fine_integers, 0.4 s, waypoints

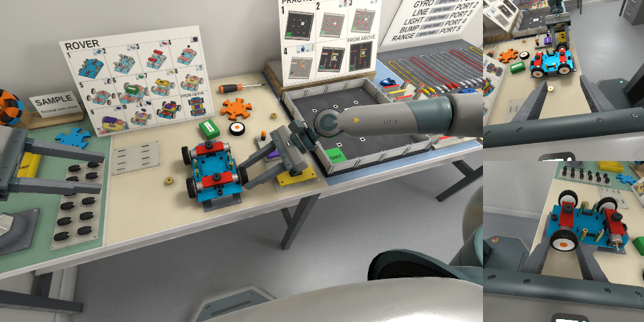R 460 -131 45, 1 82 -57, 100 -1 0, 55. L 462 199 196, 0 -82 -57, -100 0 0, 70. Base. Camera 125 -21 589, 58 -16 -80, -27 -96 0
46045,-13109,4542,-16499,-16388,-8599,5545,46221,19889,19603,16378,-16437,8561,6987,0,0,0

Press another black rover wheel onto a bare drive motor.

46065,-11505,4546,-16439,-16384,-8629,4546,46237,19826,19599,16372,-16429,8562,6986,-7,-49,-13
